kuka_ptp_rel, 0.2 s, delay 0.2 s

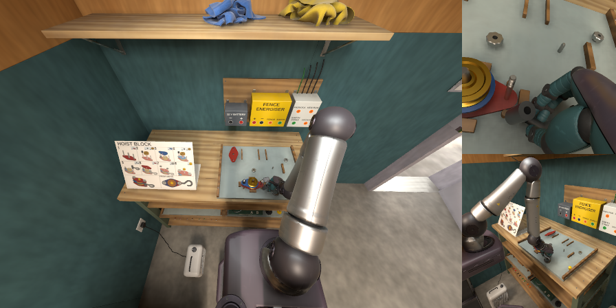R joints 19 55 0 127 -24 -37 27, 433 -54 45, 0 28 -96, 95 -29 -9, 7, tips 15 35 124, 23 56 126, 7 57 125, -10 40 59, -21 40 54. Torso joints 824. Base. Camera 19 155 864, 63 2 -78, 3 -100 0

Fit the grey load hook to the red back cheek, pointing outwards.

PTP_REL {A1 0.98, A2 -4.45, A3 0.80, A4 1.60, A5 -1.44, A6 2.83, A7 1.18}
GRIP(0.0)
